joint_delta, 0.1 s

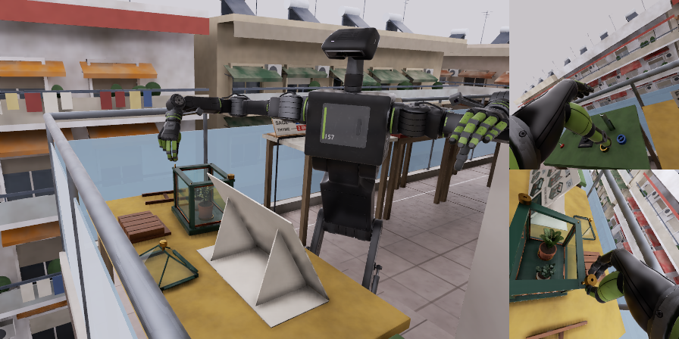R joints 103 115 -97 87 114 -72 -55, 269 -612 236, 0 1 -100, 92 40 0, 18, tips 15 30 124, 23 64 125, 6 62 125, -10 43 56, -22 42 51. L joints 77 83 -57 110 84 -35 21, 533 330 442, 54 -31 -78, -78 16 -60, 96, tips 15 12 123, 21 -106 124, 4 -106 125, -13 -107 122, -28 -104 102. Torso joints 458. Base. Camera 1352 274 609, -86 -42 -29, -45 89 3

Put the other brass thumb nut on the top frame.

R499506482505500519489484t500511497i499494498m500494498r500500500l501500500 Li500500500m500500500 B500500500
